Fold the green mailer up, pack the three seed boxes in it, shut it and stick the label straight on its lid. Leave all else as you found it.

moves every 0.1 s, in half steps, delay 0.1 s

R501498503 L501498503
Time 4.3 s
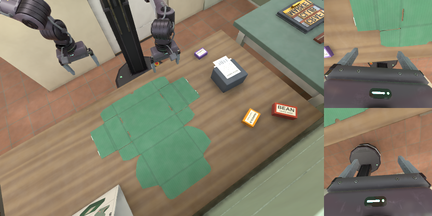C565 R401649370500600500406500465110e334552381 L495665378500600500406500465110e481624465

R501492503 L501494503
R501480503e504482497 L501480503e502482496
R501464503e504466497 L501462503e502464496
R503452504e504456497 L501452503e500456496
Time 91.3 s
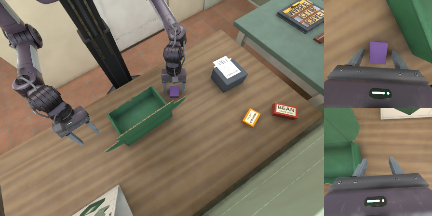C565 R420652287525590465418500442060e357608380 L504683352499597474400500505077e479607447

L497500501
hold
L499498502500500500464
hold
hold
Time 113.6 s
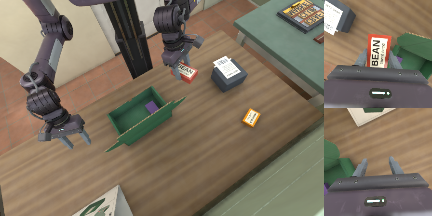C565 R411652280509590458402500478060e389608390 L508634343521596484439500421054e550594420

L399500447501514503500
L400500446500512500500
L402498447498514499500
L403498448499514502500
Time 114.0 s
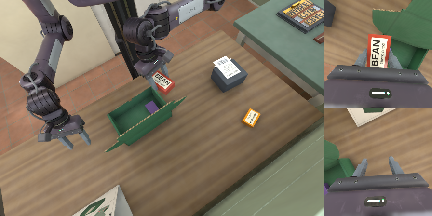C565 R411652280509590458402500478060e389608390 L486634331520596483431501427054e537604400

L405506449499514502500
L407514449499514502500
L432544466499514502500
L466580484499512502500
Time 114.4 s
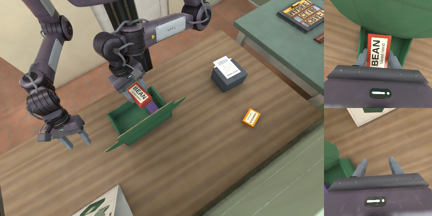C565 R411652280509590458402500478060e389608390 L466637320517597480424500435054e523607386

L493588496499512502500
L504574502500514500500
L505544503500510500500
L503516504
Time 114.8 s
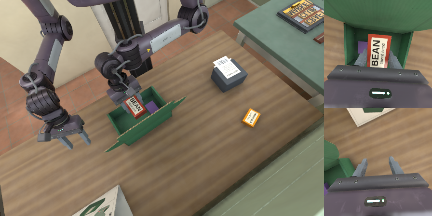C565 R411652280509590458403500478060e389608391 L463654318515597479418501443054e524607387

L501502503
hold
hold
hold
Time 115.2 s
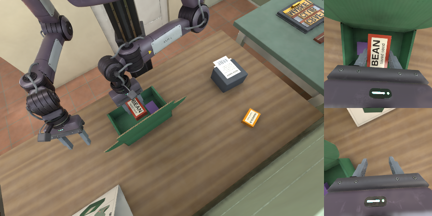C565 R411652280510590458403500478060e389608390 L463655318515597479418500443054e525607388

hold
L505500503
hold
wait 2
L502526505
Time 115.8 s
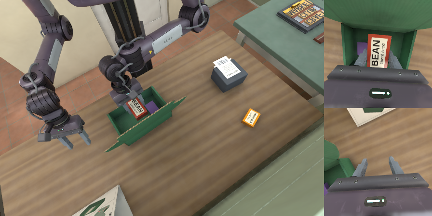C565 R411652280510590458403500478060e389608390 L464655318515597479418500443054e525607388

L501558507
L501582507
L501590503
L501578503
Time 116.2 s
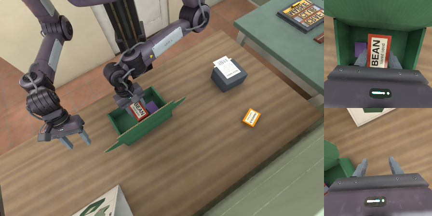C565 R411652280510590458402500478060e389608390 L464669319515597479418501443054e525607387

L501558503
L501538503
L501522503
L499510502
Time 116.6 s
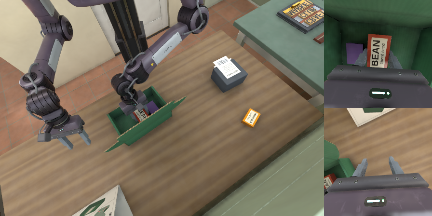C565 R411652280510590458402500478060e389608390 L464681319515597479418500443054e524607387

L499506502
hold
hold
hold
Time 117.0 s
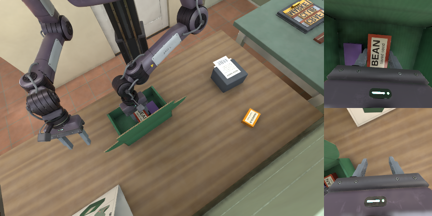C565 R411652280510590458403500478060e389608390 L464683319515597479418500443054e523607387

L502500501500500500510
L502500501500500500509
hold
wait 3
L501480503
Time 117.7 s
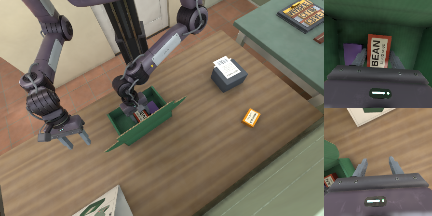C565 R411652280510590458403500478060e389608390 L464683319515597479418500443063e523607386

L501446503
L503414504498500499500
L503392504497500496500
L525400513498504495500
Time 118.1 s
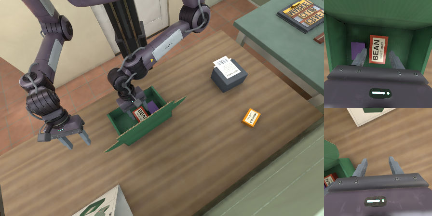C565 R411652280510590458403500478060e389608390 L464666319516596478418501443063e526606387

L561430531499510493500
L591462547503516490500
L606484555506524489500
L610498557506526489500e566472588
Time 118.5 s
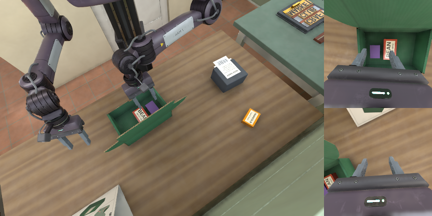C565 R411652280510590458403500478060e389608390 L481656328519596478412507454063e540603398

L608502556507526490500e553466595
L608500556512526491500e539462601
L606500555515526490500
L607500551516526491500
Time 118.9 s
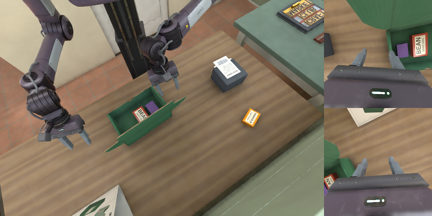C565 R411652280509590458403500478060e389608390 L505656340521596481405515474063e549594421

L609498543519526494500
L609498521520526497500
L608500490518524496500
L604502463517522498500
